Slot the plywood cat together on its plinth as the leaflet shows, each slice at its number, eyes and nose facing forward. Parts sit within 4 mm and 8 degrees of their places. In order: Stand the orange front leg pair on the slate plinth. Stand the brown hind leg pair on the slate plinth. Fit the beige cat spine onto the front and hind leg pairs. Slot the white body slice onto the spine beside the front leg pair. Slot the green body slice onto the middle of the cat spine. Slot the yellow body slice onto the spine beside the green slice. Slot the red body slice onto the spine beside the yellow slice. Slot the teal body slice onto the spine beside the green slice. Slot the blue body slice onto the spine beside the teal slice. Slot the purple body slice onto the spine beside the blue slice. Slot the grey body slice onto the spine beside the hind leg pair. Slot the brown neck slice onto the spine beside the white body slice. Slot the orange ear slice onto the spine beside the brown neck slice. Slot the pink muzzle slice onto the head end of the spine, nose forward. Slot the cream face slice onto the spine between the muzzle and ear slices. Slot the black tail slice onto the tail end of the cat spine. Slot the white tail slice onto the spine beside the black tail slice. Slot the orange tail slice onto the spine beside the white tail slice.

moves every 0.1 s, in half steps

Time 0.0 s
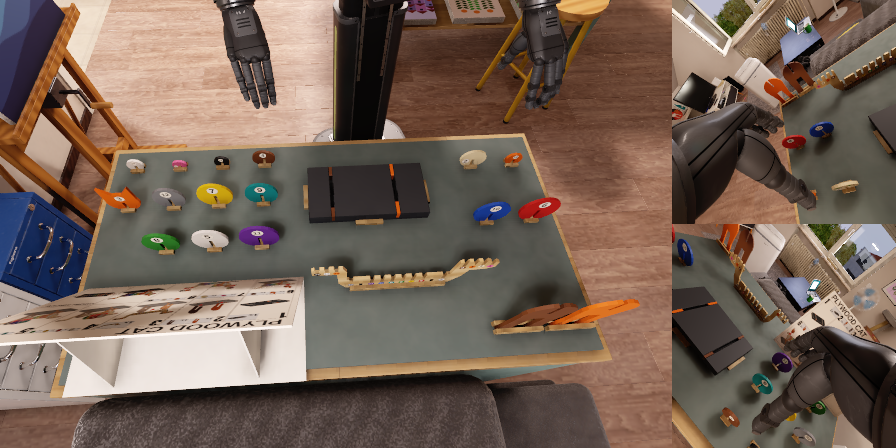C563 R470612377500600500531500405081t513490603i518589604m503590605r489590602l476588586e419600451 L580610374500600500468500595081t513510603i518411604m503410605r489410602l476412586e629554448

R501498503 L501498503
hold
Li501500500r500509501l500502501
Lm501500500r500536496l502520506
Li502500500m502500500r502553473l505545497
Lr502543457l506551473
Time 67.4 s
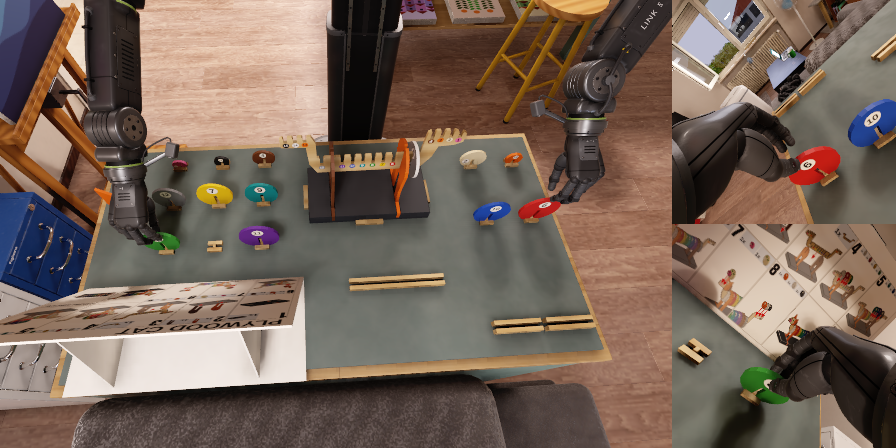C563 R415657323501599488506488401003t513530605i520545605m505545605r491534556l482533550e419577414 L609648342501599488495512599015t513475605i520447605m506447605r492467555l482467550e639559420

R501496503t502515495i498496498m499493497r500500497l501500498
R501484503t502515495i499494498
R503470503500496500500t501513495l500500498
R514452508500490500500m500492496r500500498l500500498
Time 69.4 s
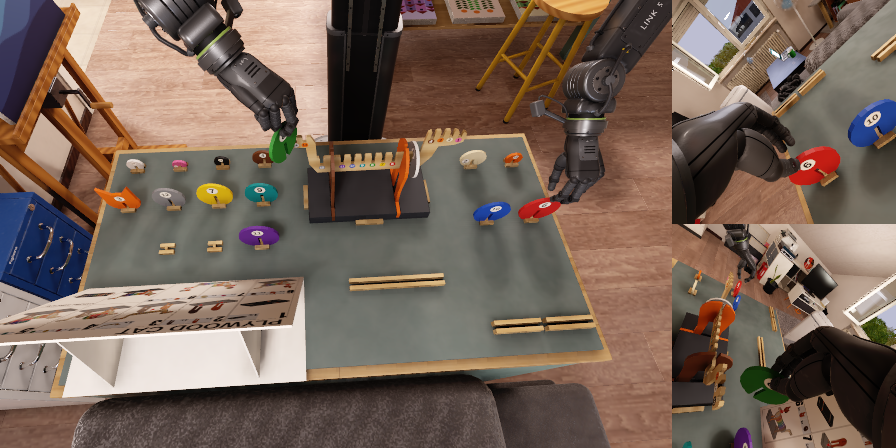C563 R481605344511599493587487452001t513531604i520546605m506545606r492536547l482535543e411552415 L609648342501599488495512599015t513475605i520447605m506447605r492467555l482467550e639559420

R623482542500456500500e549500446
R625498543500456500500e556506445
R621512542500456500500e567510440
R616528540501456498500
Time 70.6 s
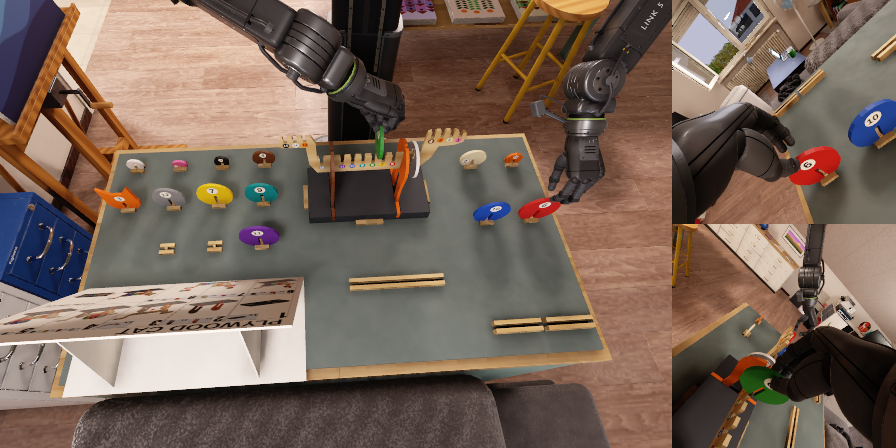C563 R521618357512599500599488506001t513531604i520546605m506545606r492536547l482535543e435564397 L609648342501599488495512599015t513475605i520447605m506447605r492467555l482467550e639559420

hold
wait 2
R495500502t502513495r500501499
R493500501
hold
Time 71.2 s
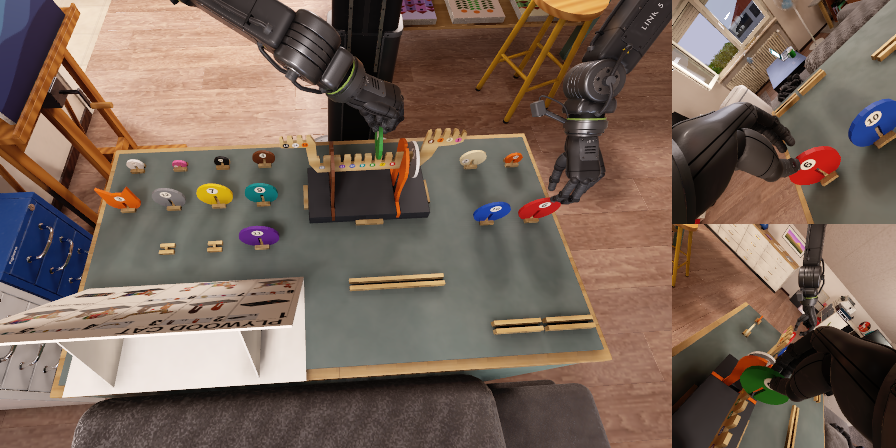C563 R521619357512599500599488506001t513531604i520546605m506545605r492536547l482535543e435564397 L609648342501599488495512599015t513475605i520447605m506447605r492467555l482467550e639559420

hold
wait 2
R496500505497498501500
R494502504495496502500
R494504504
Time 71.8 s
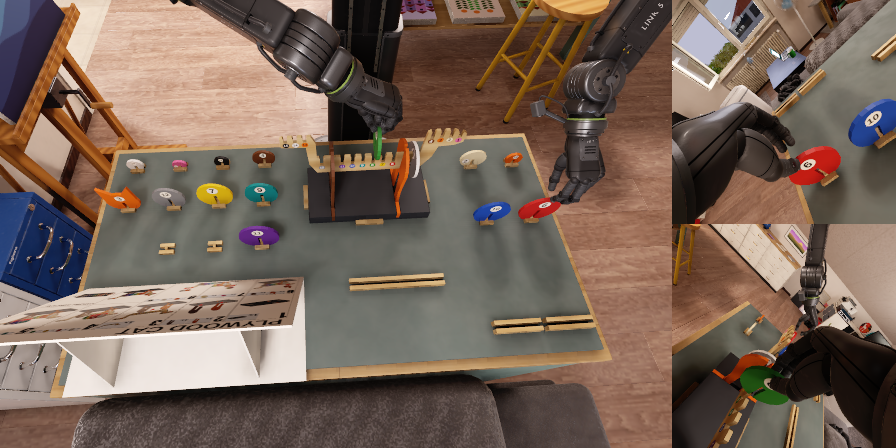C563 R520619357512599499599488507001t513531604i520546605m506545605r492536547l482535543e434564398 L609648342501599488495512599015t513475605i520447605m506447605r492467555l482467550e639559420

R495508502
R497510503
R497512503
R499512504e505500498
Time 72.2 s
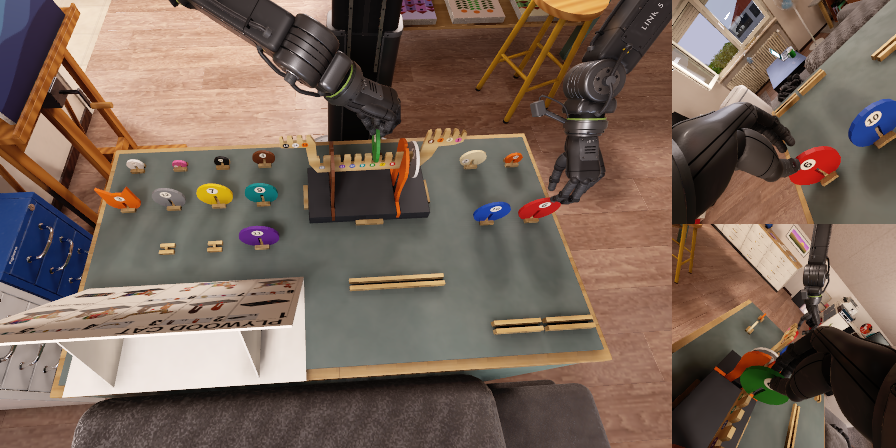C563 R520621357512599498599489508001t513531604i520546605m506545605r492536547l482535543e434565398 L609648342501599488495512599015t513475605i520447605m506447605r492467555l482467550e639559420

R499512504
R499510504
R499510504
R499512502
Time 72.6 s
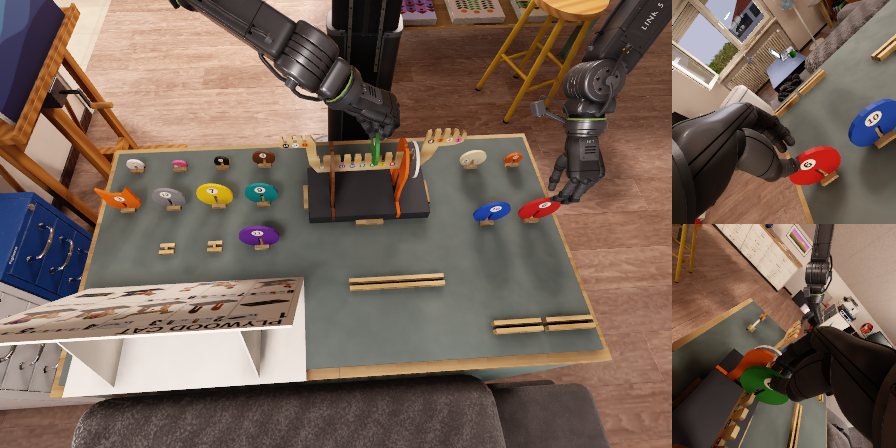C563 R520623357511599498599489508001t513531604i520546605m506545605r492536547l482535543e435565398 L609648342501599488495512599015t513475605i520447605m506447605r492467555l482467550e639559420

R499512502
R499512502
R497510503
R497510503
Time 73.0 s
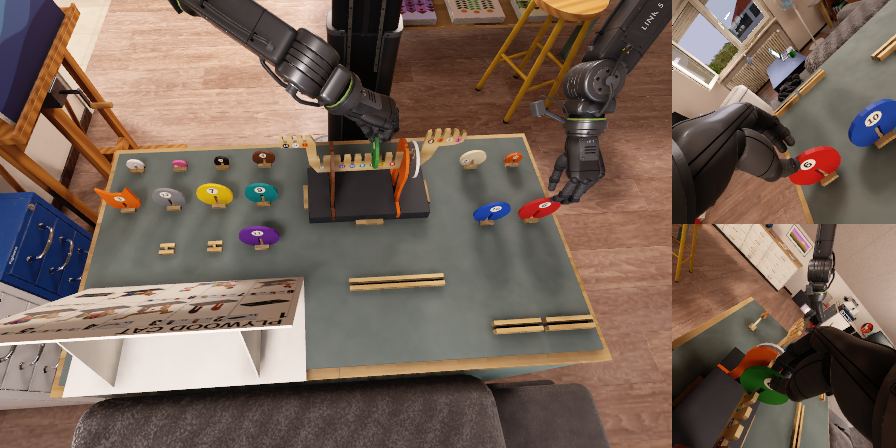C563 R520626357511599498599489508001t513531604i520546605m506545605r492536547l482535543e435566398 L609648342501599488495512599015t513475605i520447605m506447605r492467555l482467550e639559420

R497510503
R499512504
R499512504
R499512502
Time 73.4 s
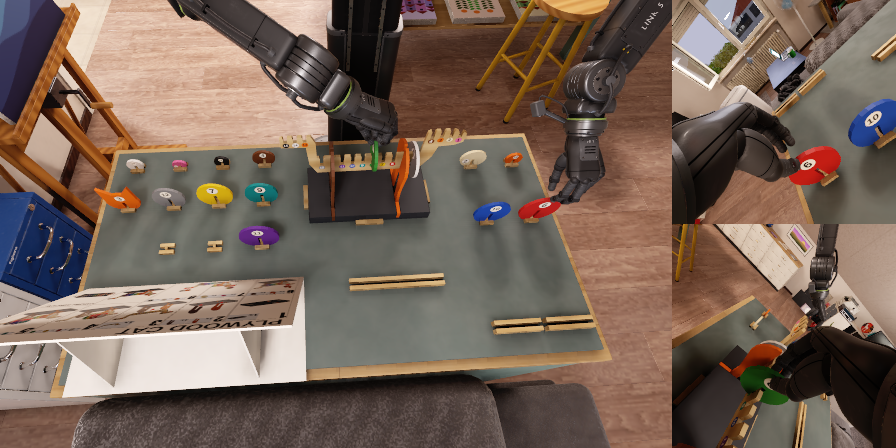C563 R520628357512599498599489508001t513531604i520546605m506545605r492536547l482535543e436568398 L609648342501599488495512599015t513475605i520447605m506447605r492467555l482467550e639559420

R499510502
R499510502
R497510503
R497512503
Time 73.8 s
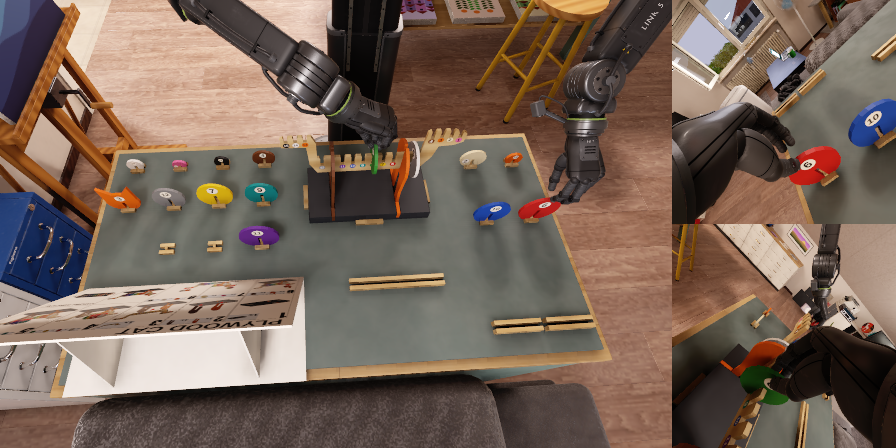C563 R520630357511599498599489508001t513531604i520546605m506545605r492536547l482535543e436569398 L609648342501599488495512599015t513475605i520447605m506447605r492467555l482467550e639559420

R497512503
R499512502
R499510502
R499510502
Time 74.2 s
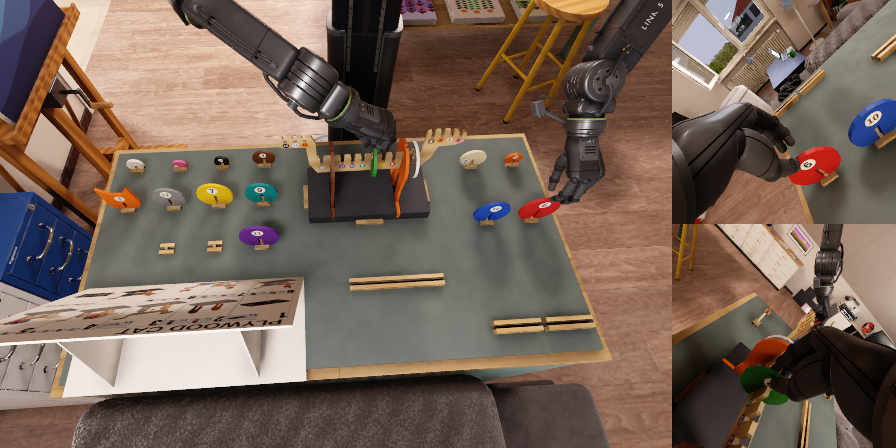C563 R520633357511599498599489508001t513531604i520546605m506545605r492536547l482535543e437571398 L609648342501599488495512599015t513475605i520447605m506447605r492467555l482467550e639559420

R499510504
hold
hold
hold
Rt501510497i499496498m499495498
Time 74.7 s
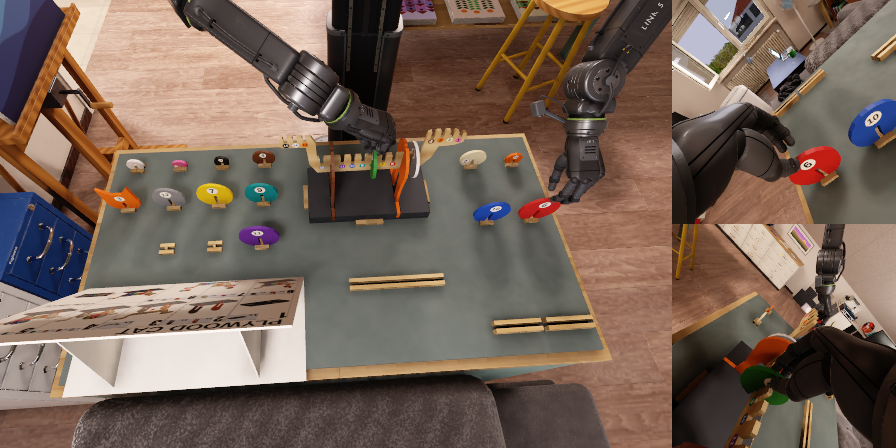C563 R520634357511599498599489508001t513531604i520546605m506545605r492536547l482535543e437571399 L609648342501599488495512599015t513475605i520447605m506447605r492467555l482467550e639559420

Rt500503499i500498499m500498499
Rt500499500i500501500m500501500
Rt500499500i500501500m500501500
Rt500499500i500502500m500502500
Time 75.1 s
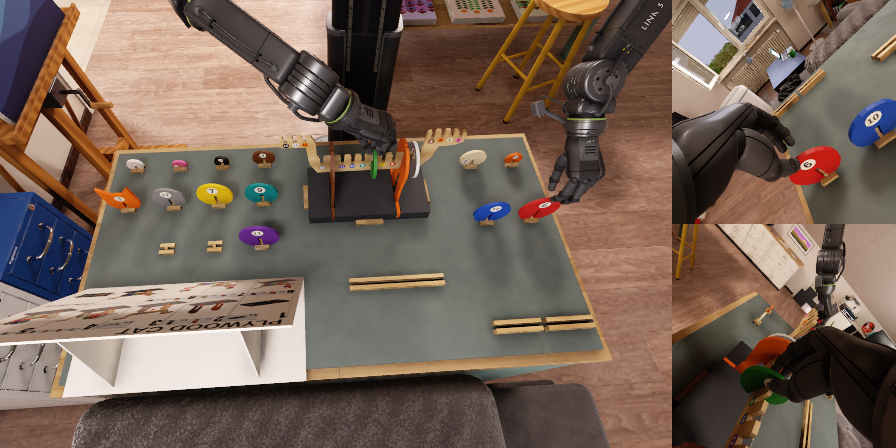C563 R520634357511599498599489508005t513529605i520547605m506547606r492536547l482535543e437571399 L609648342501599488495512599015t513475605i520447605m506447605r492467555l482467550e639559420

R497496501t500498500i500503500m500502500
R497484501t500496500i500504500m500504500
R497472503t500498500m500504500r500500501l500500501
R494462504500504500500t500497500i500504500m500505500r500497503l501498504
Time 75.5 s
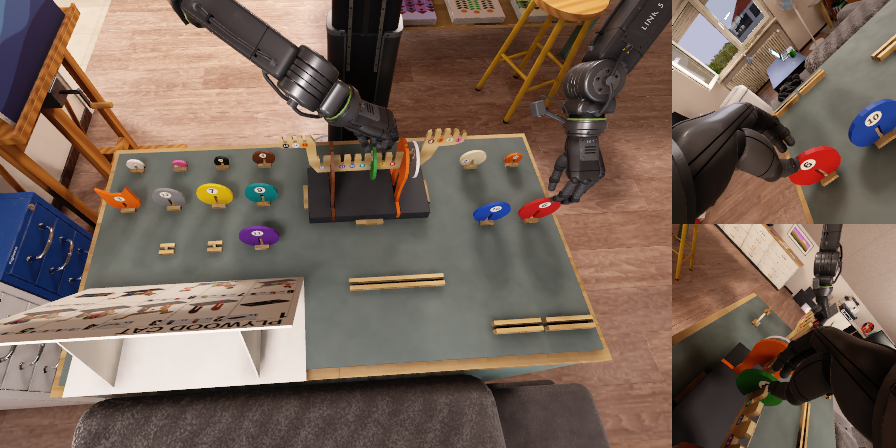C563 R520631357511599498599489507012t513526605i520551605m506551606r492536547l481535543e437570399 L609648342501599488495512599015t513475605i520447605m506447605r492467555l482467550e639559420

R486458503500510500500t500499500m499503499r500499504l500499503e480470501
R467454502500520500500r500498504l500499504e461462510
R446452500501530498500r500499505l500499503e444458523
R423454499501538498500
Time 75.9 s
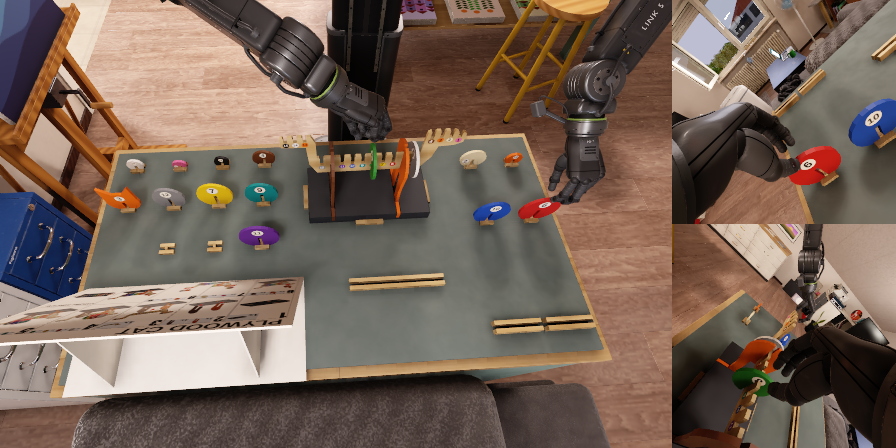C563 R513623357511599497599489494015t513525605i521553605m505553605r492534553l482533548e430564400 L609648342501599488495512599015t513475605i520447605m506447605r492467555l482467550e639559420

R408458498501542498500r500500503l501499502
R400464497502544501500i499500500
R398468496502544501500
R398470496502544501500
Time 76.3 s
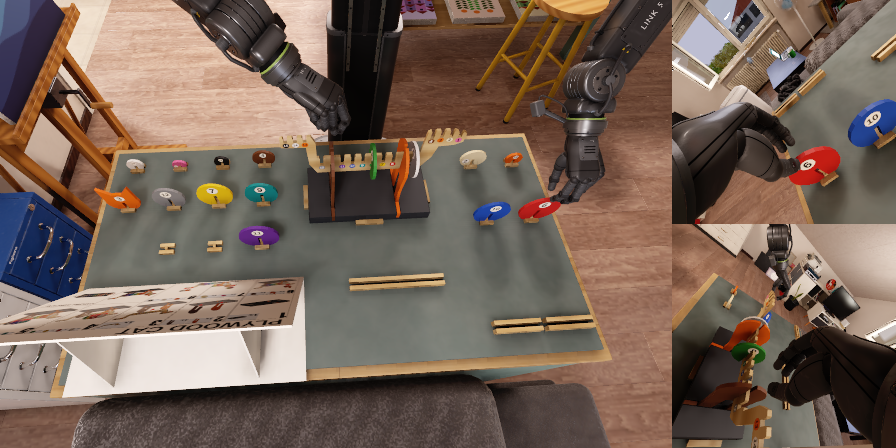C563 R496616356510599494594488467015t513525605i520553605m505553605r492534555l482532550e416557410 L609648342501599488495512599015t513475605i520447605m506447605r492467555l482467550e639559420

R398472496500544500500e444468560
R398472496500544500500
R397474498500546500500
R400482497503546499500
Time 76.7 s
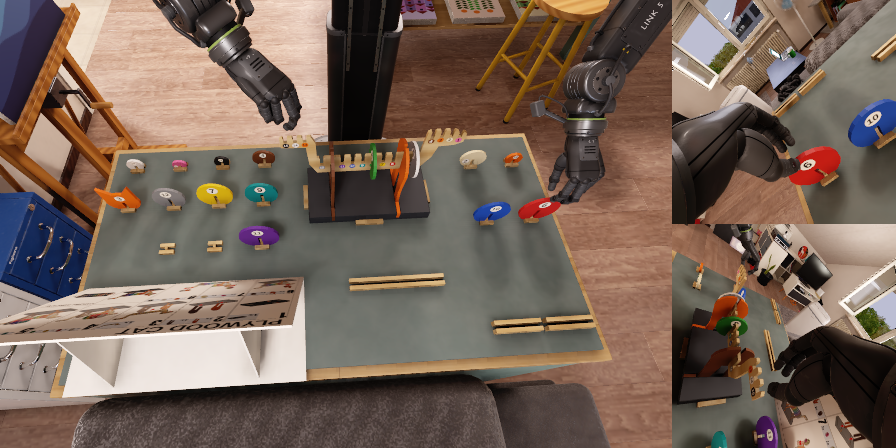C563 R479612354509599492582488444015t513525605i520553605m505553605r492534555l482532550e406552422 L609648342501599488495512599015t513475605i520447605m506447605r492467555l482467550e639559420

R402494498502544501500
R413524498502544501500
R423554498500544500500
R432576497500546500500
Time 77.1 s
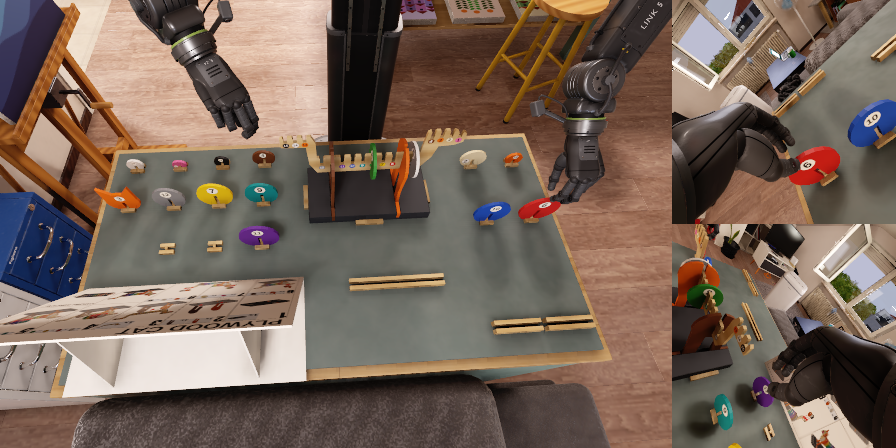C563 R461617353507599491561488421015t513525605i520553605m505553605r492534555l482532550e401553431 L609648342501599488495512599015t513475605i520447605m506447605r492467555l482467550e639559419

R436582498500546500500
R438584499500544500500
R440584500500544500500
R441584498500544500500
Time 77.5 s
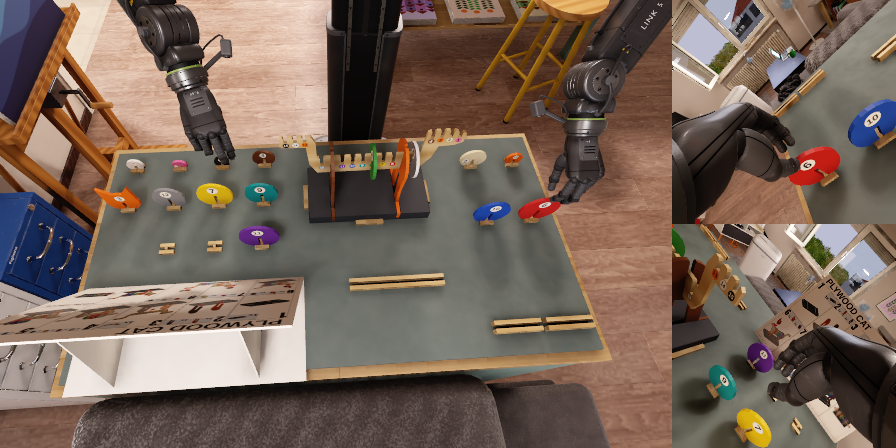C563 R450633353504599490536489408015t513525605i520553605m505553605r492534555l482532550e400559434 L609648342501599488495512599015t513475605i520447605m506447605r492467555l482467550e639559419

R441584498500546500500
R445576498500542500500
R453566499499536502500
R466550499499528502500
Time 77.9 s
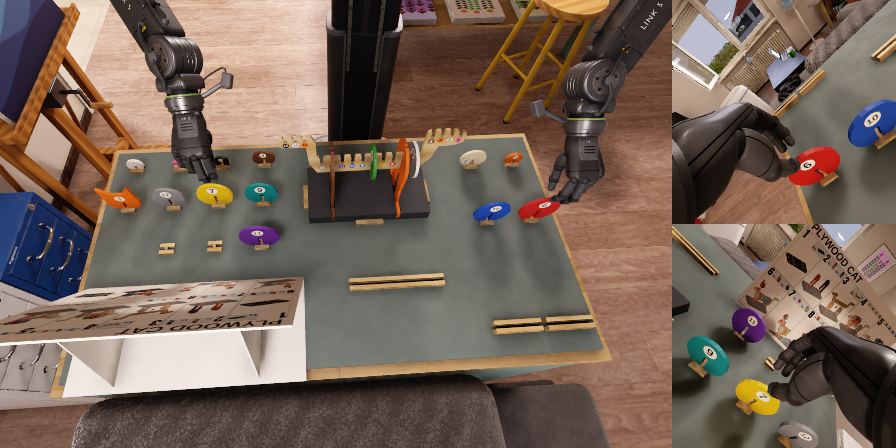C563 R441645352502599489515489402015t513525605i520553605m505553605r492534555l482532550e401567435 L609648342501599488495512599015t513475605i520447605m506447605r492467555l482467550e639559419

R476536501499520502500e509520493
R488518502
R495508502500504500500
R499500502
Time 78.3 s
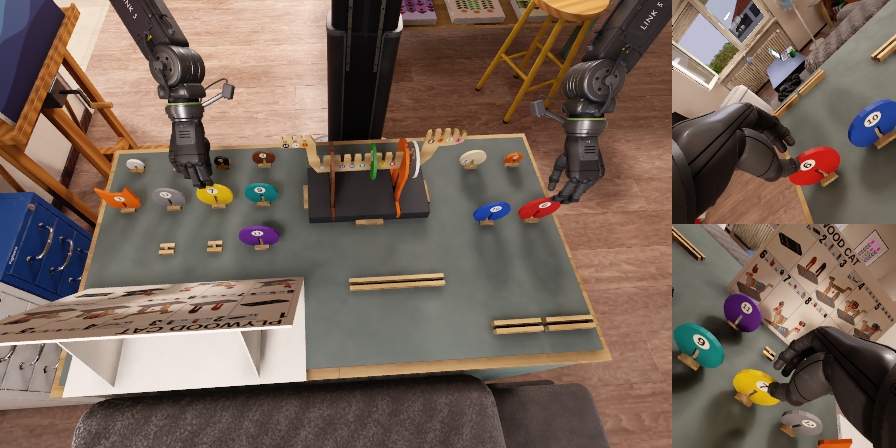C563 R438650352501599489506489401015t513525605i520553605m505553605r492534555l482532550e402569435 L609648342501599488495512599015t513475605i520447605m506447605r492467555l482467550e639559419

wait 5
R502500501
hold
hold
R501498503
hold
hold
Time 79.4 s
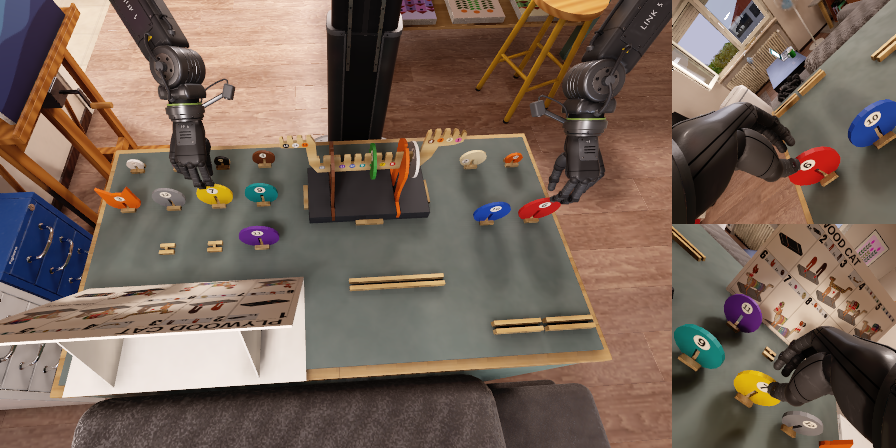C563 R438650352501599489506489401015t513525605i520553605m505553605r492534555l482532550e402569434 L609648342501599488495512599015t513475605i520447605m506447605r492467555l482467550e639559419

R500508500500502500500
R499518497t500503500i500498500m500498500
R499526497500502500500t500505500i500496500m500496500
R499526497t500505500i500495500
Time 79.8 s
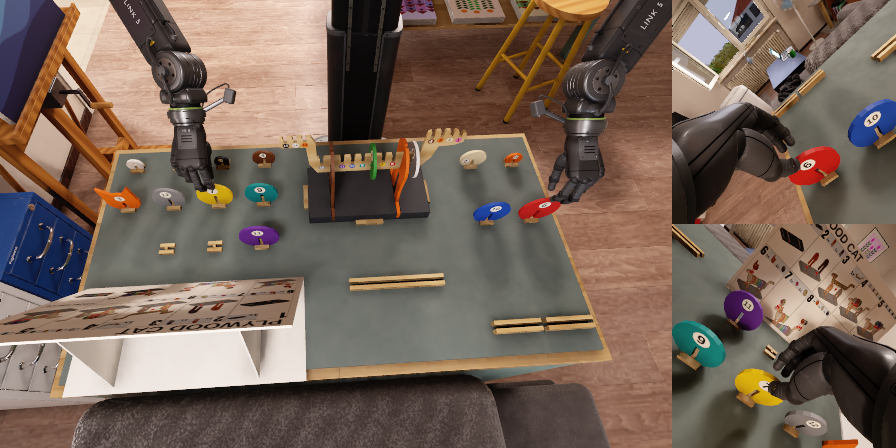C563 R438652351501599490505490401011t513528605i520552605m505551605r492534555l482532550e403571434 L609648342501599488495512599015t513475605i520447605m506447605r492467555l482467550e639559419

R500518500t500505500i500495500m500496500
R499508502t500505500i500495500m500496500
R501504503t500505500i500495500m500496500
Rt500502499i500499499m500500499
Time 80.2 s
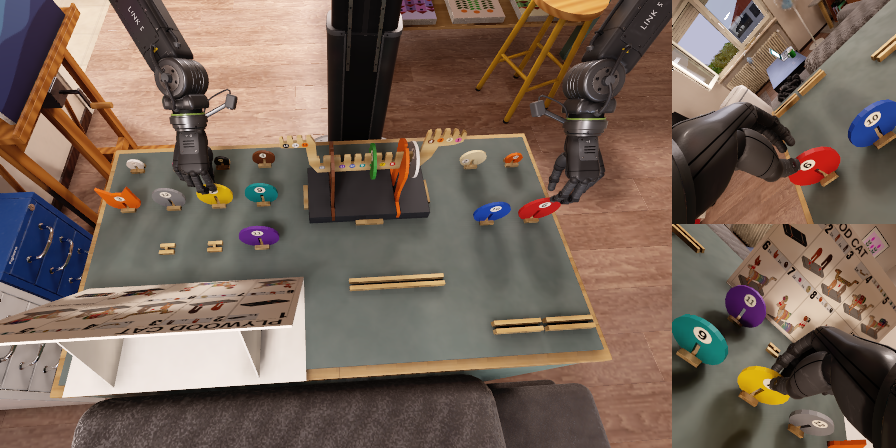C563 R438655351501599489505489401003t513531605i520547606m505547605r492534555l482532550e404572433 L609648342501599488495512599015t513475605i520447605m506447605r492467555l482467550e639559419

Rt500507497i499497498m500498498r500500499
R499498502t501512495i499495498m500496498r500500498l500500498
R499486502t501514495i499493498m500494498r500500497l501500498
R501472503500498500500l501500498
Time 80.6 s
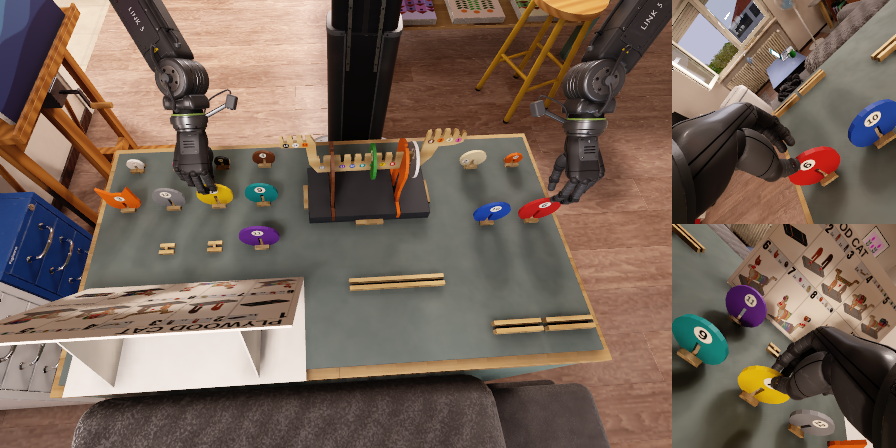C563 R438655351501599490505490401002t513533604i520547606m506548605r492534553l482532548e404572433 L609648342501599488495512599015t513475605i520447605m506447605r492467555l482467550e639559419

R507454503500488500500m499494497r500500498l501500498
R516436504500480500500t502513495r500500498l500500498
R528418505500470500500r500500498l500500498
R541406505500464500500
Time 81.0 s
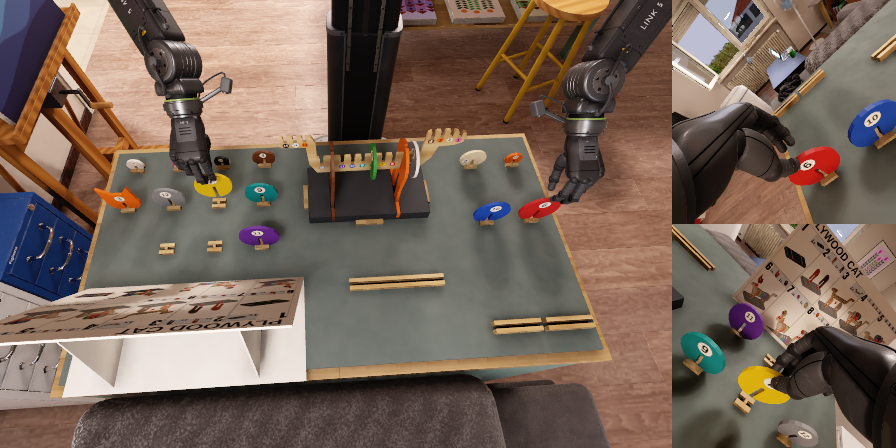C563 R440644351501599490515490402002t513533604i520547606m505547605r492533551l483532546e401566434 L609648342501599488495512599015t513475605i520447605m506447605r492467555l482467550e639559419

R553398506500458500500i498493497r500500498l500501498
R560394507500456500500e492440493
R562394505501454498500
R564394506501454498500r499501499l500501499
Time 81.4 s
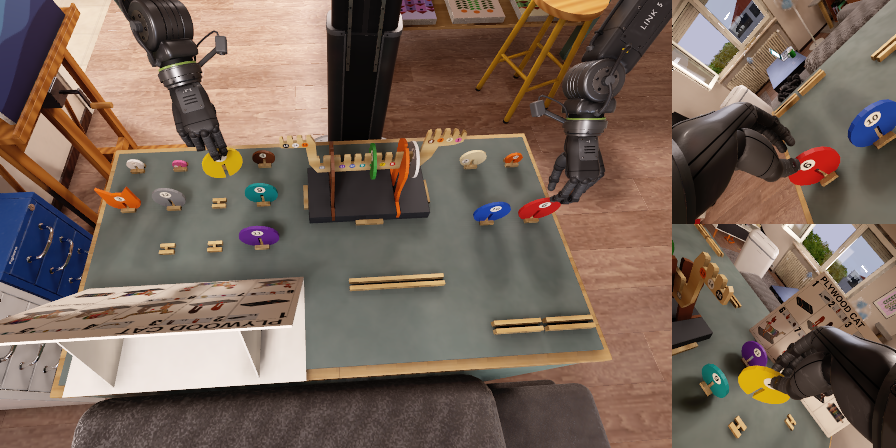C563 R450626352504599490541489409002t513533604i520547605m505547605r492533549l482533544e400556434 L609648342501599488495512599015t513475605i520447605m506447605r492467555l482467550e639559419

R566394507501454498500
R571396507501454498500
R577402507501454498500r500501499l500501499
R585410508500456500500
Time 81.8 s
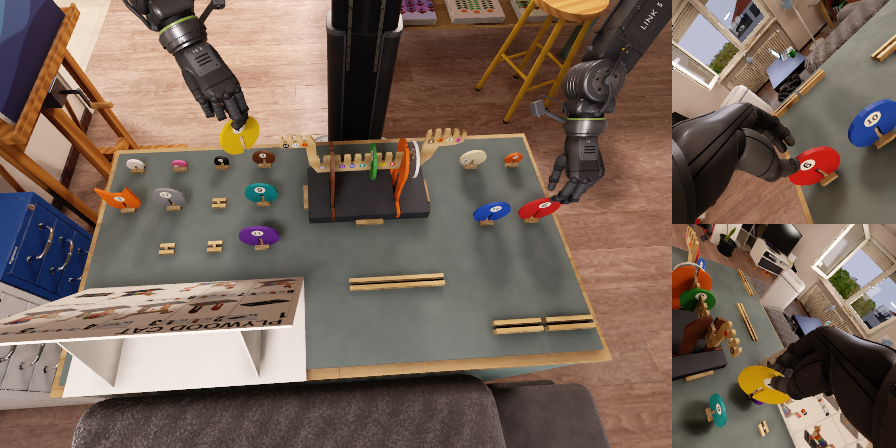C563 R463607352507599492564489424002t513533604i520547605m505547605r491534548l482534543e400549431 L609648342501599488495512599015t513475605i520447605m506447605r492467555l482467550e639559419

R596426508500456500500
R604444509500456500500e536482441
R613470508501454498500e546490432
R618492511501454498500r500501499e554500425
